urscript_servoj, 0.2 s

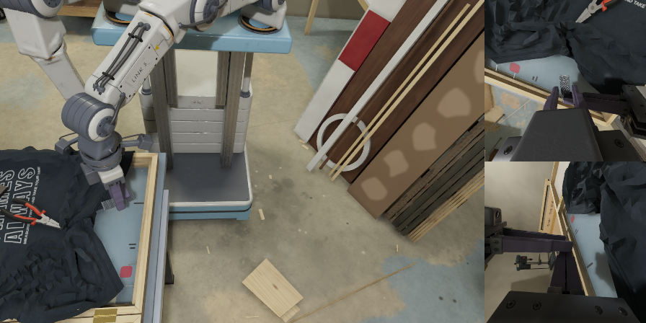R joints 17 67 127 138 80 73, 752 -160 65, 83 44 -34, -24 -27 -93, 0. L joints -36 72 44 0 63 -24, 769 -171 73, 1 -1 -100, -87 -50 0, 26. Torso joints 809. Camera 1173 7 702, -63 13 -77, 9 99 10
servoj([0.2906, 1.1687, 2.2139, 2.4124, 1.4022, 1.2716]) # right
rq_move(255) # right
servoj([-0.6278, 1.2572, 0.7643, 0.0048, 1.1047, -0.4243]) # left
rq_move(173) # left
set_torso([0.809])

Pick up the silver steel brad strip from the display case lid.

servoj([-0.6277, 1.2281, 0.7698, 0.0049, 1.1281, -0.4241]) # left
